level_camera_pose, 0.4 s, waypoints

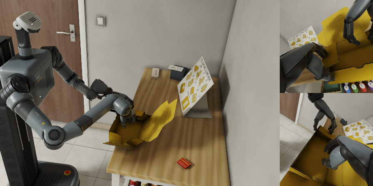R -22 995 1255, 1 100 0, 32 -1 95, 25, tips 18 30 122, 26 69 124, 6 74 124, -15 76 121. L -37 1008 1409, 33 93 -16, -94 32 -8, 75, tips 16 0 123, 28 -92 125, 6 -92 124, -16 -85 121. Base. Camera 1870, 3 53 85, 100 -6 0
R495749564501600500532499595025t500500500i500500500m500500500r500500500 L491752602533593484406532492075t500500500i500500500m500500500r500500500 B500500500

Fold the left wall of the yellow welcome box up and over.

R495749564500600500532500595038t499489502i500505501m500500501r500499500 L491752602533593484406532492072t501499500i500502501m500502501
